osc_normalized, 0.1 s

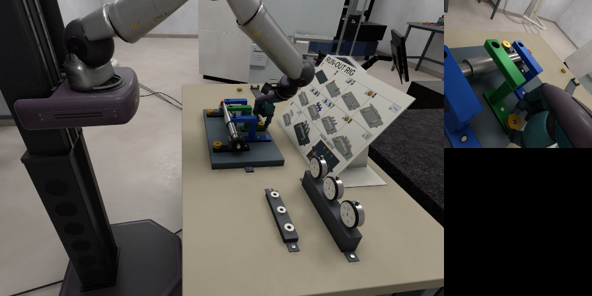R 574 19 913, 0 -1 -100, -34 94 0, 10, tips 12 30 125, 19 66 126, 7 44 77, -10 41 68, -21 39 62. Base. Camera 240 -740 1331, 20 81 -55, 98 -22 4

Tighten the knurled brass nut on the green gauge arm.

[0.000, 0.000, 0.000, 0.000, 0.000, 0.000, 1.00, 0.000, 0.000, 0.000, 0.000, 0.000, 0.000, 0.000, 0.000, 0.000, 0.000, 0.000, 0.000, 0.000, 0.000, 0.000, 0.000, 0.000, 0.000]
